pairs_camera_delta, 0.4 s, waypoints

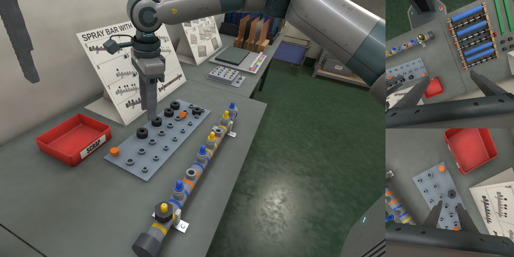R -129 -53 644, -9 79 61, -46 -58 68, 47. L -273 -49 264, -10 78 61, -63 43 -65, 128. Base. Camera 470, 10 -78 -61

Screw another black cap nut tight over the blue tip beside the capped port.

R: position x=-25 y=+38 z=+24 rotation rx=+0.8 ry=-5.4 rz=-3.5 | L: position x=+0 y=+0 z=+0 | base forward=+0 left=+0 turn_left=+0.0
